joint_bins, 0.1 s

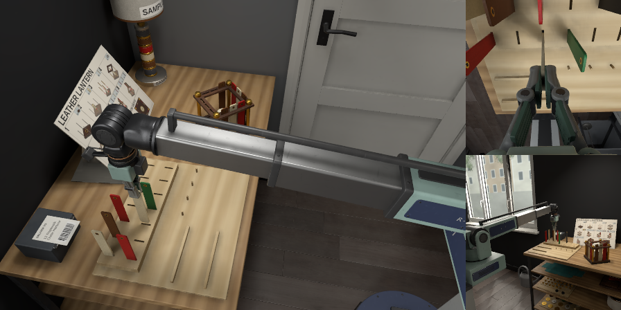R joints 1 94 218 218 0 -94 -2, 943 -20 195, 0 0 -100, 1 -100 0, 3. Torso joints 626. Base. Camera 604 458 917, 12 -66 -74, -98 -19 1

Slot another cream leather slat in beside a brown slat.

130 133 129 129 128 123 124 0 128 128 128 128
